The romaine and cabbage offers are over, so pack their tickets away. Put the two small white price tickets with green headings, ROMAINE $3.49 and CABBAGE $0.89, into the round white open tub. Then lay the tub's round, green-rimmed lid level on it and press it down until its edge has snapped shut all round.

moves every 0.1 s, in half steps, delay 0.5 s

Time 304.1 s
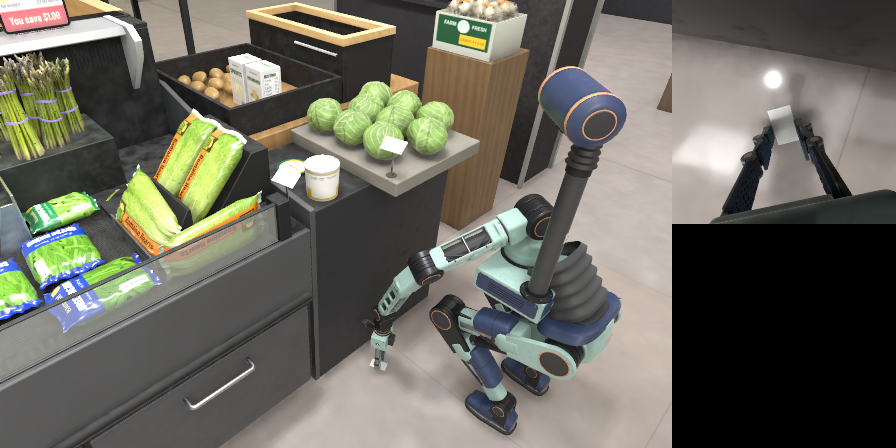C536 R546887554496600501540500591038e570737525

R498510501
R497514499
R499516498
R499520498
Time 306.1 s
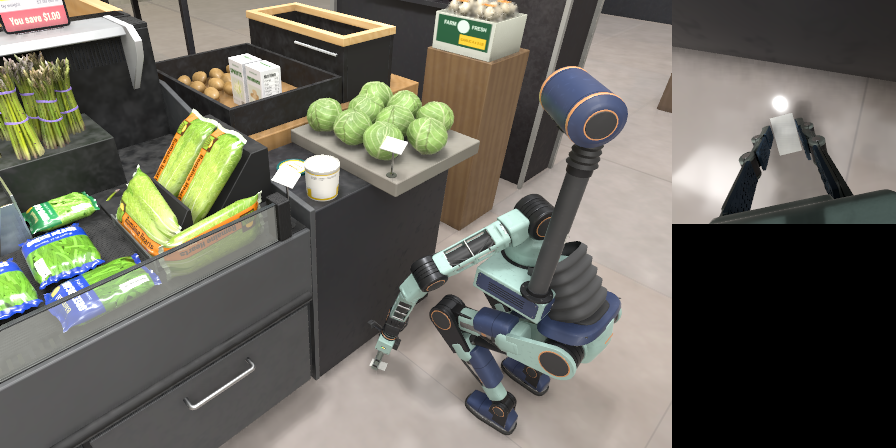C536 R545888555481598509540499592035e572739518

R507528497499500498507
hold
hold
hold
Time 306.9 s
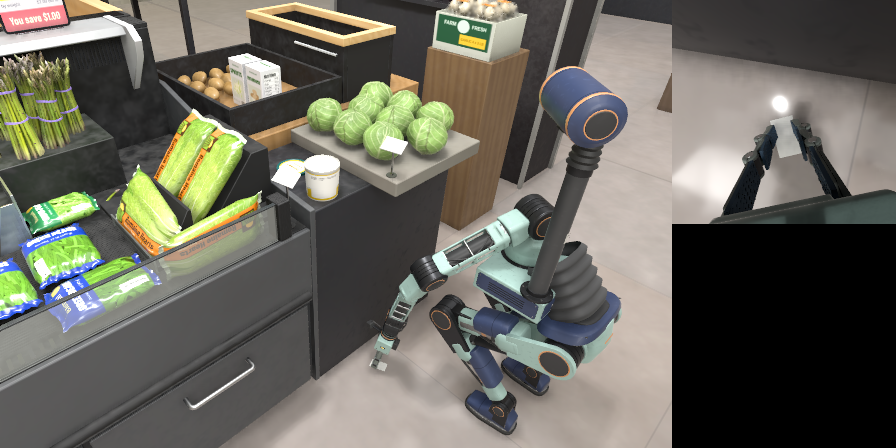C536 R544889555481598509540499592033e572739519

R508498498
R505494497
R501492497
R497492499500500500511
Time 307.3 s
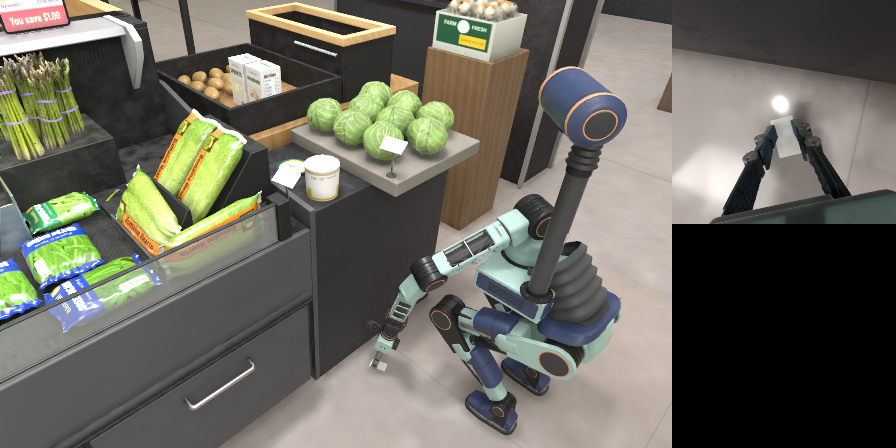C536 R544889555481598509540499592032e572739518

hold
hold
hold
hold
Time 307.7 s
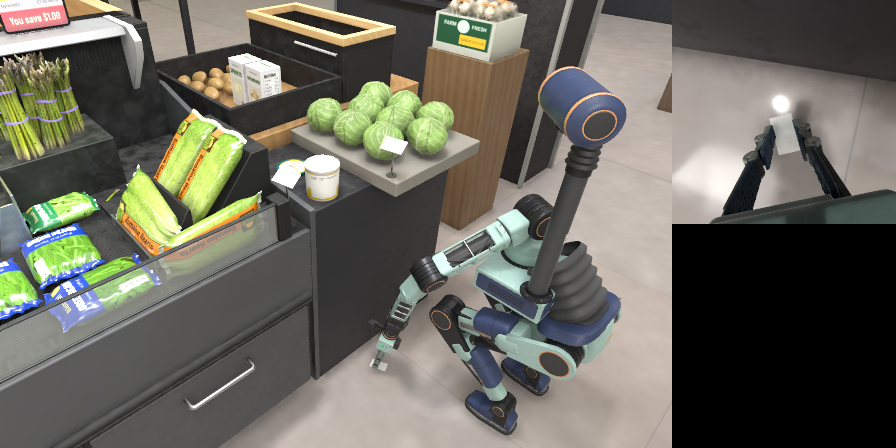C536 R545887555481598509540499592033e572738517

hold
R513502499496500491500
R524506495491502480500e470466611
R522512496493500481500e480472664
R503508501497500488500e508486691
R485496505496500491500e530502678
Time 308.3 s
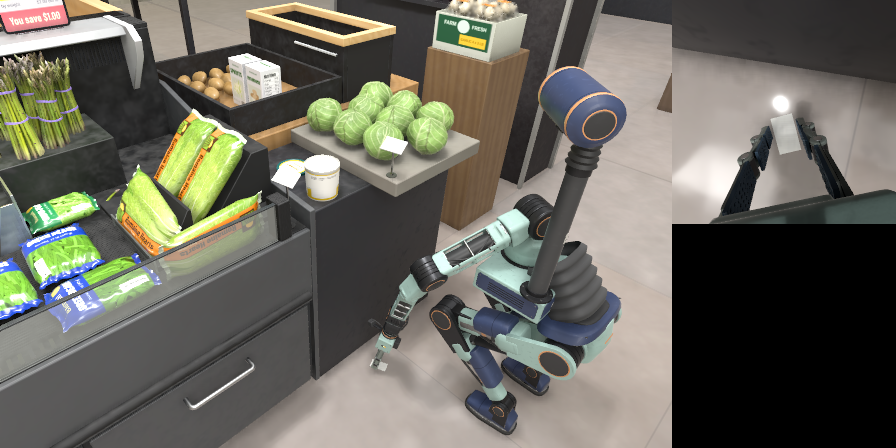C536 R545887555481598509540499592044e572737517

R486496507493500490500e542518628
R496500506493500490500e538524577
R501506502
R500510500e509516505
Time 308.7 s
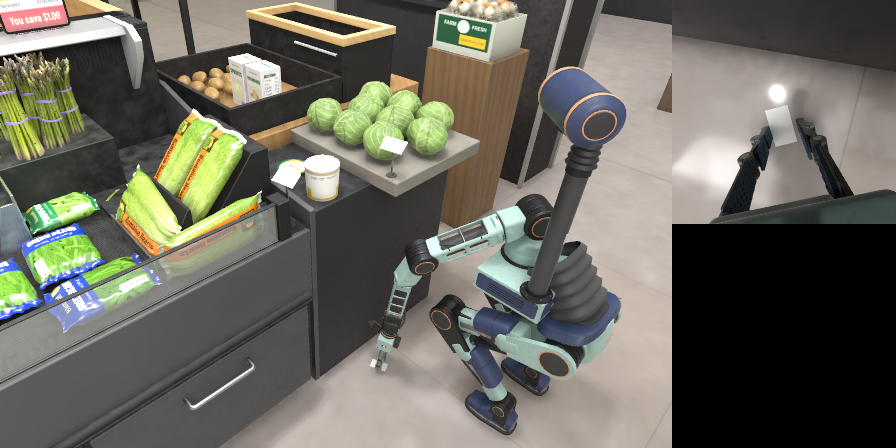C536 R549889553493600505540499592044e569732547

R500512500e505512497
R502510499e504512498
Re503510496
R502510499500500500495
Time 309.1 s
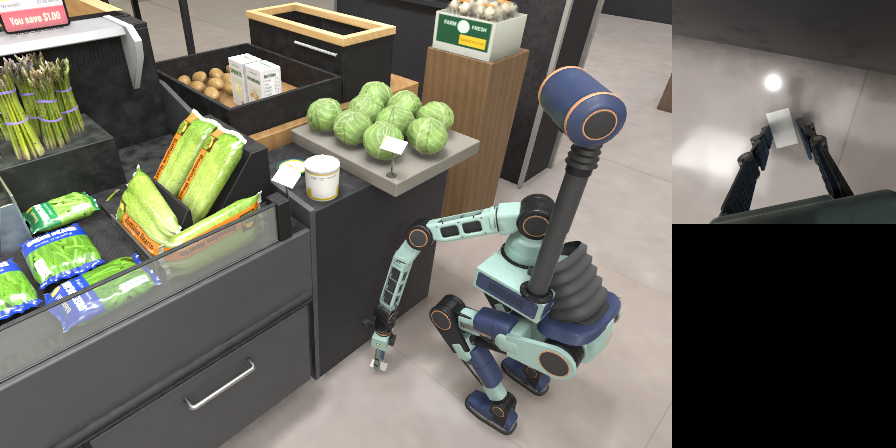C536 R547888554500600501540499592044e576736565

hold
hold
hold
hold
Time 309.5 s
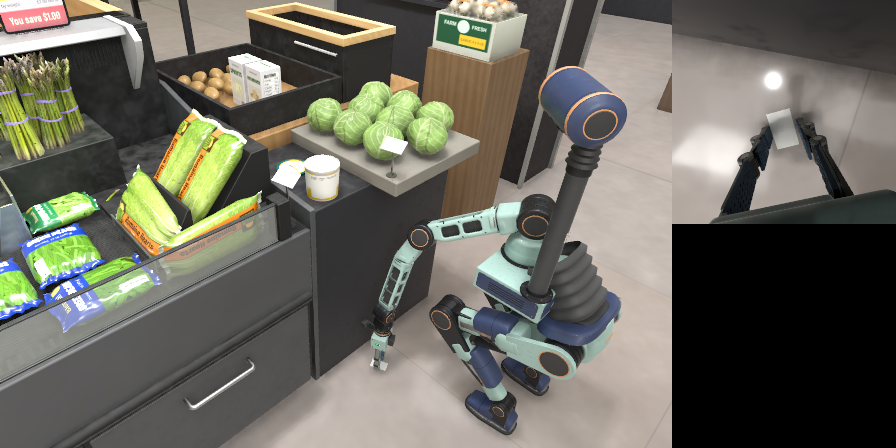C536 R547889554500600500540500592044e576737566

hold
R502502499
R504494498500498500503
R502490499
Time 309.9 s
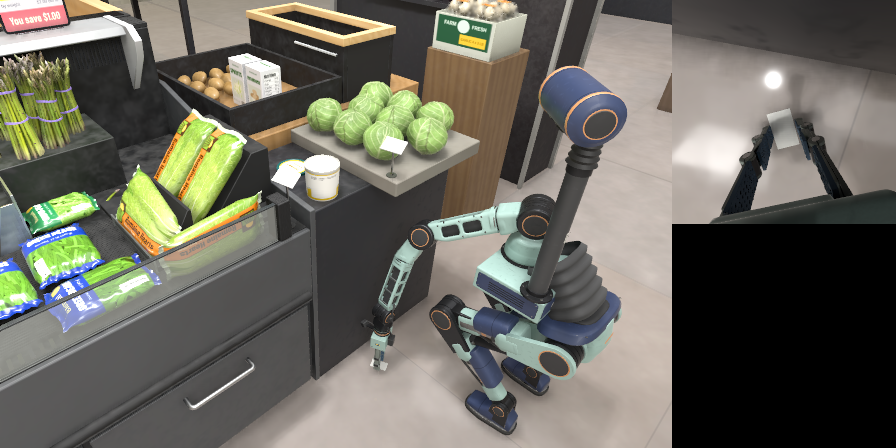C536 R547889554500600500540500592041e577737566

R499490498501500502500
R498494496503500507500e470478454
R504500494506498513500
R508502494506500513500
R501496497506500513500e481504317
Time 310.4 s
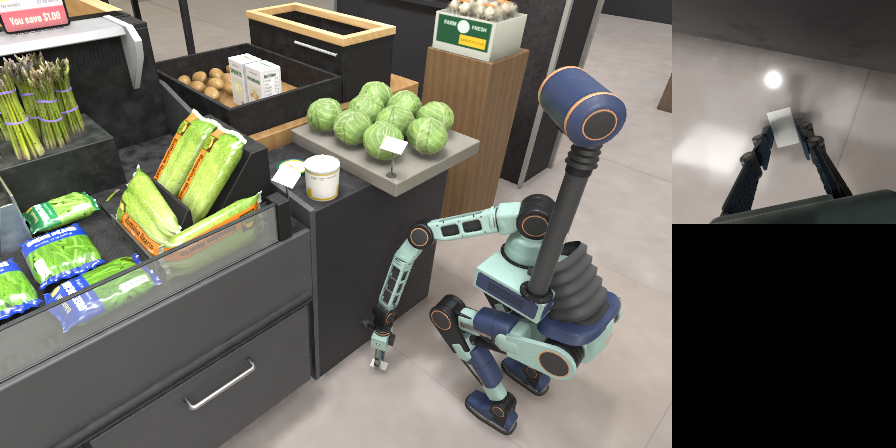C536 R547888554500600500539500592044e576736566

R491494500508500516500
R489496501508500516500
R492502502508500516500
R493504503507500514500
